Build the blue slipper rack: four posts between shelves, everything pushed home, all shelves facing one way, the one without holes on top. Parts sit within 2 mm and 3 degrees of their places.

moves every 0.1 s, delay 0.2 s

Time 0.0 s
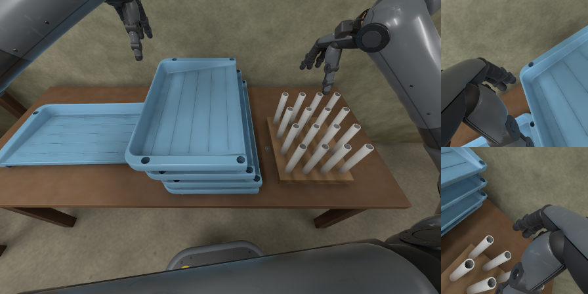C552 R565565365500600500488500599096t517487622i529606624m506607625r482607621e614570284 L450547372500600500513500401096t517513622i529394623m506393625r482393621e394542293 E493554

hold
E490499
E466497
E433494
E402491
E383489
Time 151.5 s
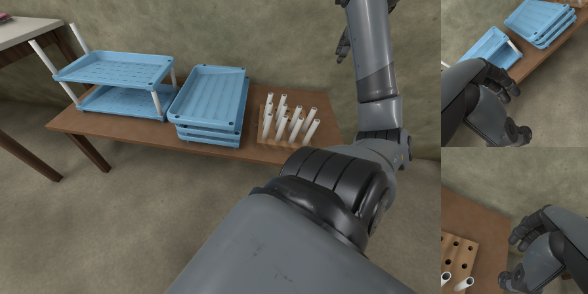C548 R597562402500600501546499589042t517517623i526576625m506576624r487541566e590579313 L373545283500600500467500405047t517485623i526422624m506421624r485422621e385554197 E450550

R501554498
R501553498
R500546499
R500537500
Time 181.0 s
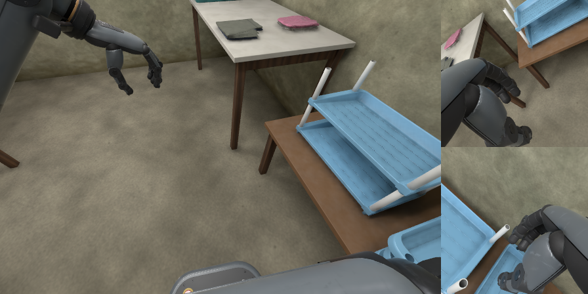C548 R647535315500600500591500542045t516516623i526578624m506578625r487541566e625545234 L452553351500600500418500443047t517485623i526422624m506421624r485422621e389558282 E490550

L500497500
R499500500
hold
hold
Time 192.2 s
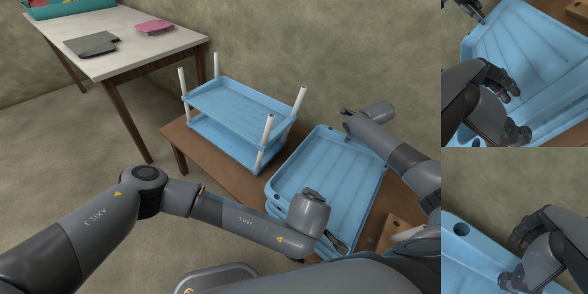C548 R645641391500600500571500571046t516516623i526578624m506578625r487541566e611578285 L567639304500600501431500427047t517485623i526422624m506421624r485422621e459582297 E490550

hold
Rt500503500i500498500m500497500 Lt500498500i500502500m500502500r500503500
Rt500506500i500496500m500495500 Lt500495500i500505500m500504500r500505500
Ri500496500m500495500 Lm500504500r500505500
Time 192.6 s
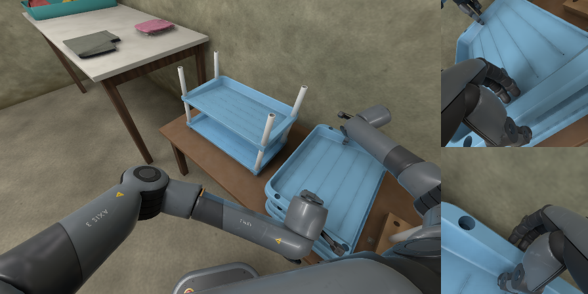C548 R644642391500600500571500571045t516516624i526577624m506577625r487541566e610578285 L567640304500600500431500427046t517485623i526422624m506422624r485422621e459582297 E490550

Rt501499500i500496500m500495500 Li500504500m500504500r501506500
Ri500496500m500495500 Lt500497500i500499500m500504500r501506500
Ri500496500m500495500 Lt500497500m500504500r500500499
Ri500496500m500495500 Lt500497500m500504500
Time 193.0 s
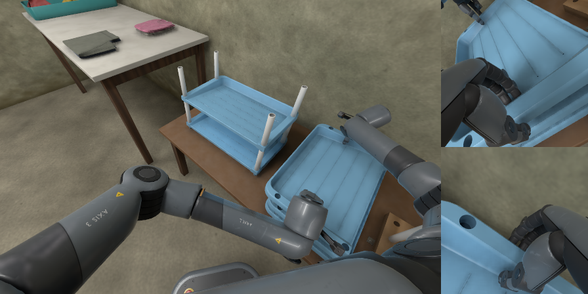C548 R644642391500600500571500571038t517517624i526572624m506571625r487541566e610578285 L567640304500600500431500427037t517480623i526426624m506427624r485428622e459582297 E490550

Rt500501500i500496500m500495500 Lt500501500m500499500r500501500
Ri500496500m500499500 Lt501482496i499511498m500505498r500502500
Ri500496500 Lt504462486i498523494m500511496r500505499
Ri500499500m500501499 Lt506451475i498529490m500516494r501508498
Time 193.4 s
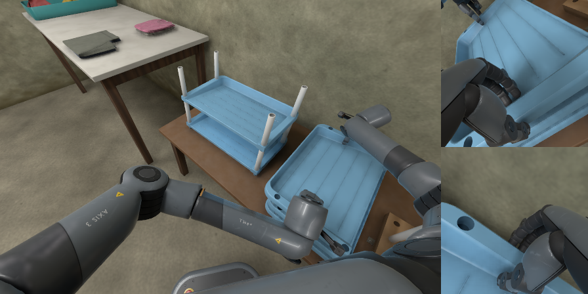C548 R645642391500600500571500571035t517516624i525567624m506567625r487541566e611578285 L567640304500600500431500427034t517478623i526427624m506428624r485429621e459582297 E490550

Rt501522496i499492498m500489496r500500499 Li498526491r501509498
Rt504542487i499482494m500479491r500500497 Lt507452475i498528490m500518494
Rt506553475i498473489m500472486
Rr500500497
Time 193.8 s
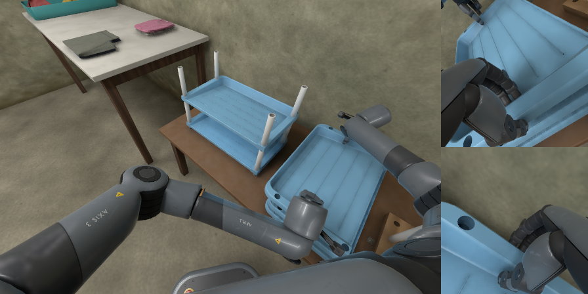C548 R644642391500600500571500571031t517519624i525566624m506567624r487541565e610578285 L567640304500600500431500427030t517475623i526429624m506428624r485429621e459582297 E490550

Rt507553474i498472488m500471485r500500497
hold
Rr500500497
hold
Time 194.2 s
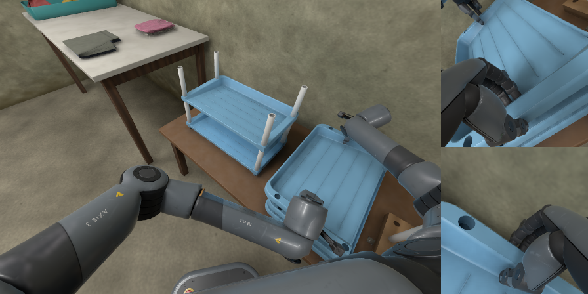C548 R644642391500600500571500571030t516520624i525566624m506567625r487541561e611578285 L567640304500600500431500427029t516475623i526429624m506429624r485429621e459582297 E490550

Rr500501497
hold
hold
Rt508552474r500501498
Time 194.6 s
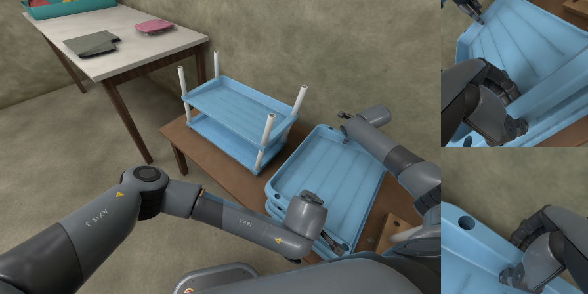C548 R644642391500600500571501571030t516520624i525566624m506567625r487542558e610578285 L567640304500600500431500427029t516475623i526429624m506429624r485429621e459582297 E490550

hold
R500501500
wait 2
R500490500 L500489500e500489506
R500477500 L500476501e501475513
R500461500501501499500 L500462501e502461518
R500452499 L499453501e502448520
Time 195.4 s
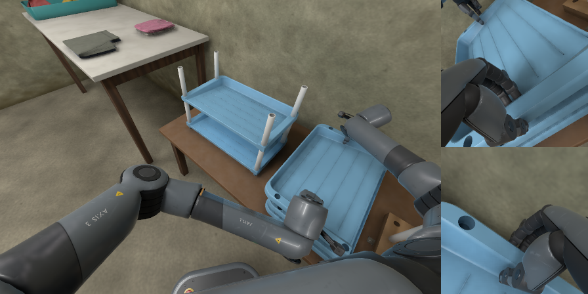C548 R644640390500600499571501571030t516520624i525566624m506567625r486542556e612577284 L567637304500600500431500428029t516475623i526429624m506429624r485429621e459577299 E490550

R500446498501501499500 L498449502501500499500t508452474e500442518
R502445498501502499500 L496448504501501499500e496454512
R502445497501503500500 L494447505500503500500e490467508
R501445496500503500500 L492446506500503500500e487473506
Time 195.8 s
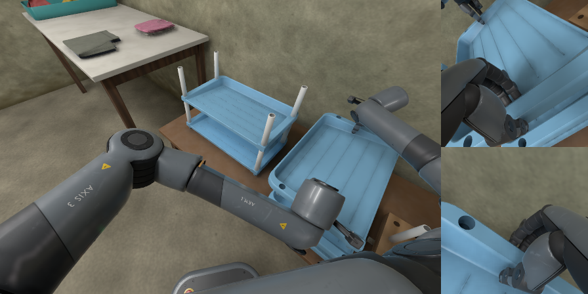C548 R645619390501600501572499570030t516520623i525566625m506567625r486542556e616568281 L566618304501600501430501428029t516475623i526429624m506429624r485429621e459557306 E490550

R500446495500504500500 L489445507500503500500e485474505
R499446495500505499500e504476500 L487445509500504500500
R497448495500505499500 L484447510500505500500
R494448494500505500500 L481448511500505500500e477484502
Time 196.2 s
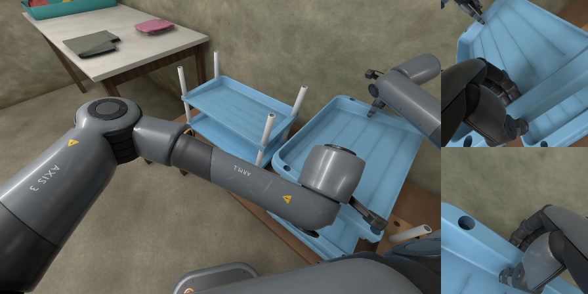C548 R645595388501600501576499565030t516520623i525566625m506567625r486542556e619557281 L562595307501600501427501432029t516475623i526429624m506429624r485429621e452544308 E490550

R492452493500506500500 L478450511500505500500e476492501
R490453493500506500500 L475452513500506500500
R487456493500506500500 L471455514500506500500
R484457493500507499500 L468456516500506500500
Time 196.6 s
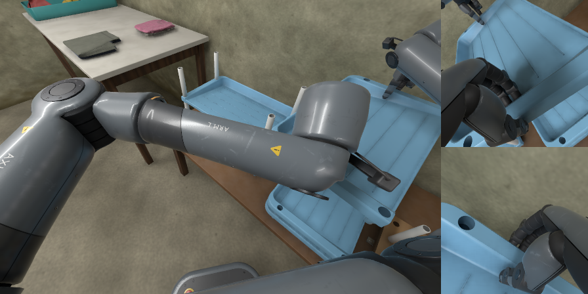C548 R643575386501600501581499559030t516521623i525566625m506567625r486542556e619550282 L553574311501600501421501438029t517475623i526429624m506429624r485429621e442540309 E490550

R481461492500508499500 L464460517500507500500
R478465491500508500500 L461464518500508500500
R474470491500508500500 L457469519500508500500
R470475491500508500500 L455474519500507499500
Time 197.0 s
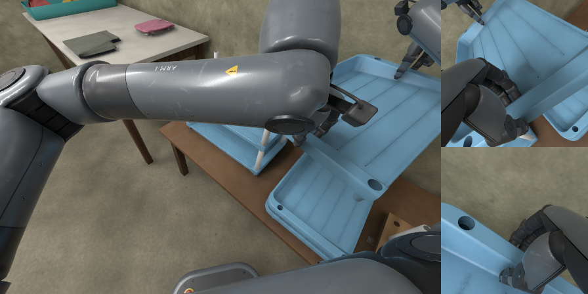C548 R636557382501600501587499550030t516521623i525566625m506567625r486542556e617545286 L539556318501600501415501447029t517475623i526429624m506429624r485429621e428536307 E490550

R467481490500508500500e496494507 L453480520500507499500
R464486490500508500500e497488504 L451485521499508500500
R462491490500508500500e497485503 L449490521500508500500
R460495491500507500500e497481502 L449495521500508500500
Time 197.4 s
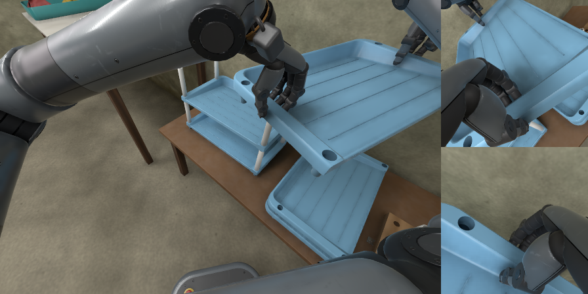C548 R623547378501600501592499539030t516521623i525567625m506567625r486542556e616542289 L519547325501600501410502457029t517476623i526429624m506429624r485430621e414538302 E490550

R458500492500507500500e497472498 L449500521500507500500
R457506492500507500500t509551474i498470487e496468497 L449505520500507499500
R457510490499507500500e494470499 L449509519500507499500
R456512491499507501500e491472503 L450510520500506499500
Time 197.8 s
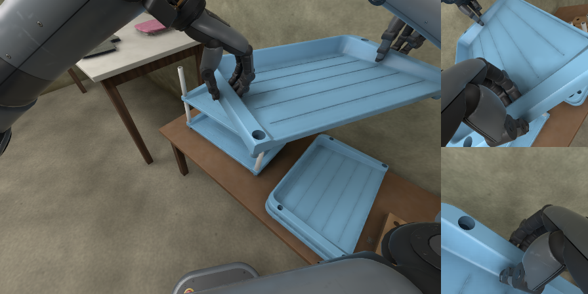C548 R606546375502600501596498529030t516521623i525567625m506567625r486542556e614531289 L497545334501600501405501468029t517476623i526430624m506430624r485430621e401543295 E490550

R456513492500507501500e489474505 L450512520500506500500
R457514492500506500500e487477508 L452514519500506500500
R462513492500505500500e487481509 L458513516500506499500
R469511494500505500500e489487509 L466511513500504499500
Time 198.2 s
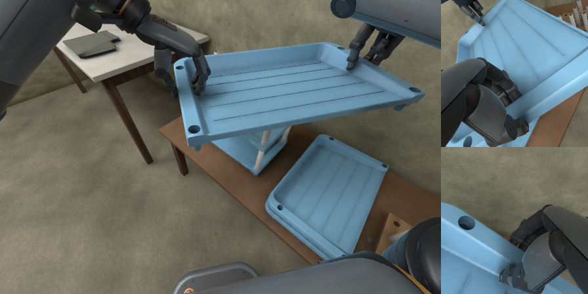C548 R588551371502600501598498519030t516521623i525567625m506567625r486542556e610520291 L475550342501600501402501478029t517476623i526430624m506430624r485430621e393548288 E490550

R482506497e493493506 L481506507500502500500
R494503499 L494502503
hold
hold
